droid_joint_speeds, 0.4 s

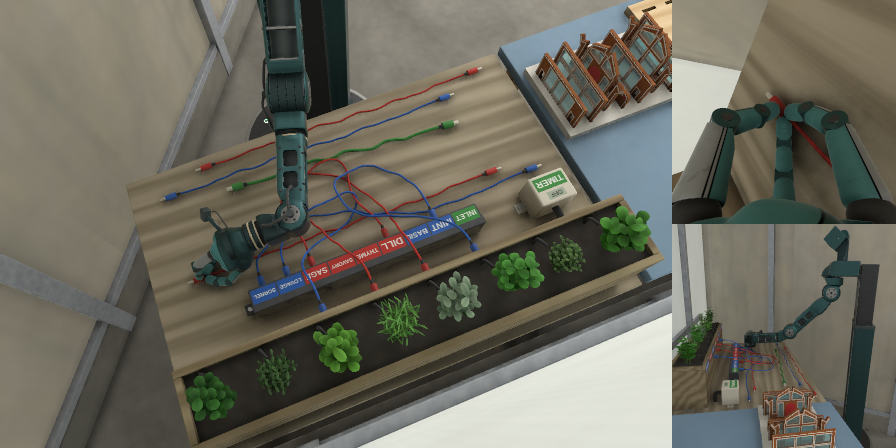R joints -6 37 46 -88 -69 -84, 663 -145 16, 31 -65 -70, -30 63 -72, 7, tips 0 -15 152, 9 5 151, -9 5 151. Torso joints 586. Base. Camera 938 197 1057, -36 -6 -93, -6 100 -4

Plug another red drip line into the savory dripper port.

[0.00, -0.02, 0.12, 0.04, -0.01, -0.10, 1.00, 0.000, 0.000, 0.000, 0.001, 0.000, 0.003, 0.000, 0.000, 0.000, 0.000, 0.000, 0.000, 0.000]
